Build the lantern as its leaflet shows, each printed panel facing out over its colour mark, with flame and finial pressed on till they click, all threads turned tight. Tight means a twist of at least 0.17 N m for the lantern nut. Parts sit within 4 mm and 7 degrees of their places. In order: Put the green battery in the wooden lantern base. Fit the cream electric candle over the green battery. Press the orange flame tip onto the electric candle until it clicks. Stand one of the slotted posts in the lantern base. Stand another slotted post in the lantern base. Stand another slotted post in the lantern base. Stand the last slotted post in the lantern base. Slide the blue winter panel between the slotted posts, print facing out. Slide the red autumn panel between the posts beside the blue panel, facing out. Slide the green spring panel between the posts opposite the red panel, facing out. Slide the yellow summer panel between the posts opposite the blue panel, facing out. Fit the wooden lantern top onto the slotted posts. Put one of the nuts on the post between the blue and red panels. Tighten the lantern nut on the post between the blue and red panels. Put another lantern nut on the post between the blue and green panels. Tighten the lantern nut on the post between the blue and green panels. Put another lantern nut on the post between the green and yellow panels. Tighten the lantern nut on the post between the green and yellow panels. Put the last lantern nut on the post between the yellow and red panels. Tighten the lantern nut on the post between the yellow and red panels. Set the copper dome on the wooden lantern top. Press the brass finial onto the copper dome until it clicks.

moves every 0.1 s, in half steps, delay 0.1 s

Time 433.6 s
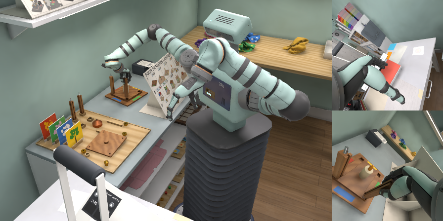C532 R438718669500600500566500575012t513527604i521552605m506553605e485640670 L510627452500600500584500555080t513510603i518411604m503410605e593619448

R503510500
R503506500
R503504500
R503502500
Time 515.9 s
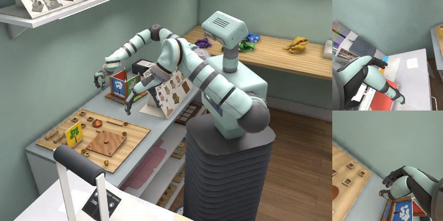C532 R407706631496600502419496558016t512525605i520554606m506554605e487637657 L480627457500600500595500532080t513510603i518411604m503410605e560619433

hold
hold
hold
R501498498
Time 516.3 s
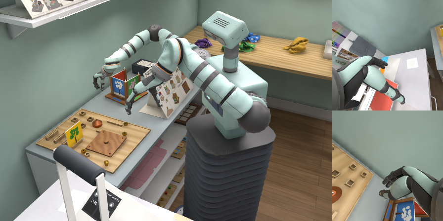C532 R407706630496600502419496558016t512525605i520554606m506554605e486637657 L481627458500600500595500532080t513510603i518411604m503410605e560619433

B499499505
B496494518
B492488535
B489484550
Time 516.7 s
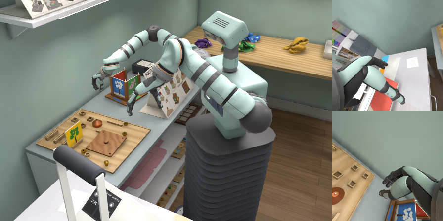C532 R405706627496600502417496556016t512525605i520554606m506554605e484637656 L483627456500600500594500534080t513510603i518411604m503410605e563619434

B487482557
B487482557
B489484550
L498500496 B493489536
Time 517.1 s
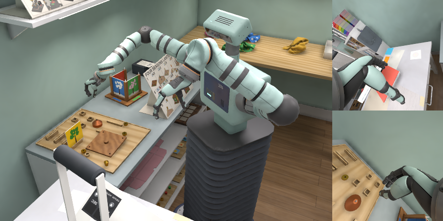C532 R399706609496600501409496542016t512525605i520554606m506554605e471637649 L504626453500600500587500549080t513510603i518411604m503410605e586619443

B497495518
hold
hold
hold
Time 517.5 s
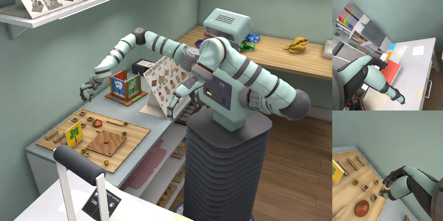C532 R396707600496600501407496535016t512525605i520554606m506554605e466637645 L511627452500600500584500555080t513510603i518411604m503410605e594619448

hold
hold
hold
hold
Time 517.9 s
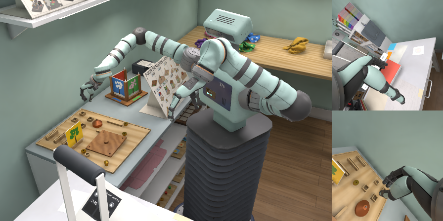C532 R397706600496600501407496535016t512525605i520554606m506554605e466637646 L511627452500600500584500555080t513510603i518411604m503410605e594619448

hold
hold
R494500474
R484506445498502499500
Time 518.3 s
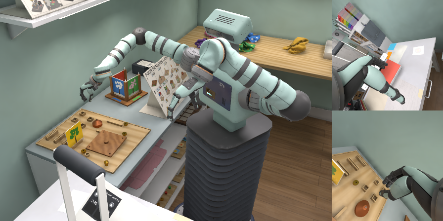C532 R396706600496600501407496535016t512525605i520554606m506554605e466637646 L511627451500600500584500555080t513510603i518411604m503410605e594619448

R475510424500504497500
R471512410500504497500
R468514405500504497500
R470512409500506500500
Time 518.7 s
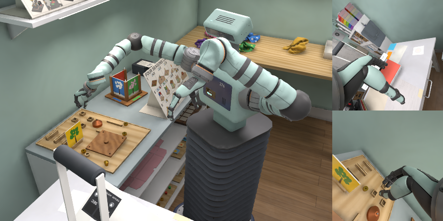C532 R391709585498600500407498538016t512525605i520554606m506554605e460640630 L511627452500600500584500555080t513510603i518411604m503410605e594619448

R475508418500508500500
R479508432498508499500
R486512454
R495516475499504502500
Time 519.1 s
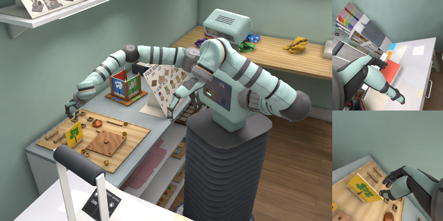C532 R385712566501600500410501543016t512525605i520554606m506554605e456647609 L511627451500600500584500555080t513510603i518411604m503410605e594619448

R499512492
R500502500
hold
hold
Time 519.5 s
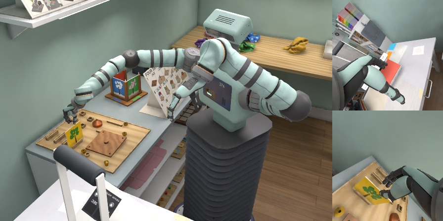C532 R383715563501600500410501544016t512525605i520554606m506554605e457650604 L511627451500600500584500555080t513510603i518411604m503410605e594619448

hold
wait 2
R500496503
hold
hold
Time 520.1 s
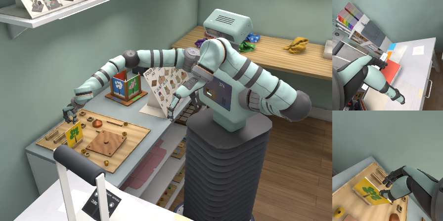C532 R383715563500600500410500544016t512525605i520554606m506554605e457650604 L511627451500600500584500555080t513510603i518411604m503410605e594619448

hold
R503516503
R503534503502498501500
R503536503
R503530503
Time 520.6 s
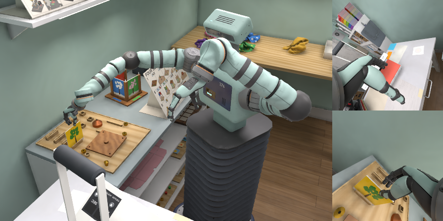C532 R383719563500600500410500544016t512525605i520554606m506554605e456653603 L511627451500600500584500555080t513510603i518411604m503410605e594619448

R504522501
R504514501t500505500i500496500m500497500
R502506501t500507500i500494500m500495500
Ri500494500m500495500
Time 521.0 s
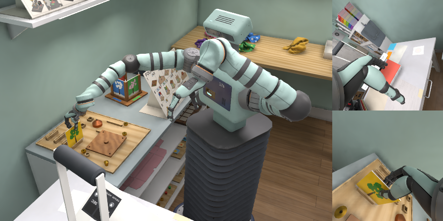C532 R383725563500600501410500543015t512526605i520553606m506554605e456656602 L511627451500600500584500555080t513510603i518411604m503410605e594619448

Rt500507500i500494500m500495500
Rt500506500i500494500m500495500
Ri500494500m500495500
Rt500502499i500498499m500494500
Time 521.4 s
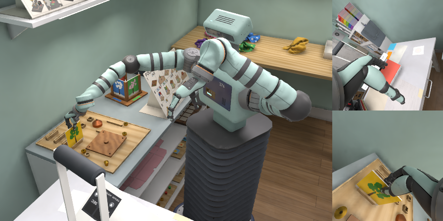C532 R383725563500600500410500544001t512533605i520547606m506547606e456656602 L511627451500600500584500555080t513510603i518411604m503410605e594619448

Rt501509497i499495498m499498498
Rt502515494i498494497m499497497
Rt502520492i499494497m499496496
R503496503t502519493i499494497m500496498
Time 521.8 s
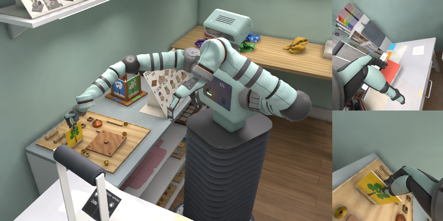C532 R383725563500600500410500544000t512533605i520544606m505545605e457656602 L511627451500600500584500555080t513510603i518411604m503410605e594619448

R503492503t502517493i499494497
R503488503i498494497
R502482501
R502476501
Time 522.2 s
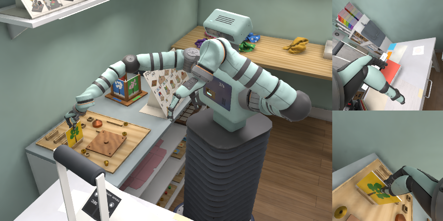C532 R383724563500600500410500544000t512533605i520544606m506545605e456656602 L511627451500600500584500555080t513510603i518411604m503410605e594619448

R503470503
R503466503
R504476501
hold
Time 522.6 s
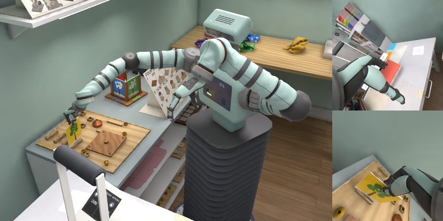C532 R383719563500600500410500543000t511534605i520543606m506546605e456652603 L511627451500600500584500555080t513510603i518411604m503410605e594619448

hold
hold
hold
R517488533500520500500
R531478566500542500500t504517494i499496498m499494497
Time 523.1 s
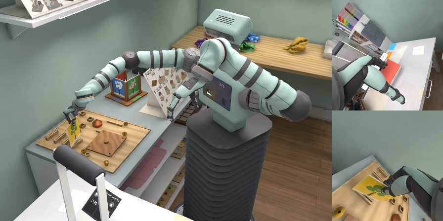C532 R383718563500600501410500543000t511534605i520542605m506546605e456652603 L511627451500600500584500555080t513510603i518411604m503410605e594619448

R540472583500554500500
R544468590500564500500
R544466590500568500500
R543466589501568498500
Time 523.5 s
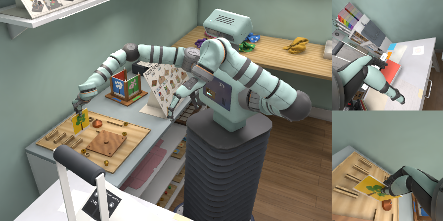C532 R390714577499600500428500570000t511534605i520542605m505546605e457644613 L511627451500600500584500555080t513510603i518411604m503410605e594619448

R542468583503568497500
R539468578501570498500
R536468575501570498500
R536468572500568497500
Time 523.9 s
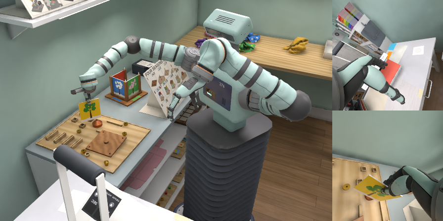C532 R400707597499600500478500598000t511534605i520542605m505546605e458638621 L511627451500600500584500555080t513510603i518411604m503410605e594619448

R536468569501568498500
R533468567501570498500
R531470563501570498500t505518493i499496498
R532470561501568498500
